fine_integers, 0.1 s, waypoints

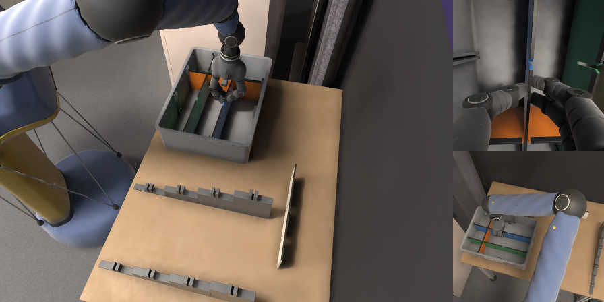R 699 -357 93, -5 5 -100, -75 65 7, 2, tips 0 -13 176, 15 11 178, -15 11 178. Base. Camera 362 -1062 928, 23 50 -83, 89 -45 -2
69937,-35743,9338,12917,-28315,-1064,167,0,-1277,17606,1517,1132,17793,-1517,1148,17767,0,0,0

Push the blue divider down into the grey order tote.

69892,-35712,9382,12920,-28311,-1070,612,0,-1424,17607,1517,1425,17794,-1517,1394,17762,-10,-7,0
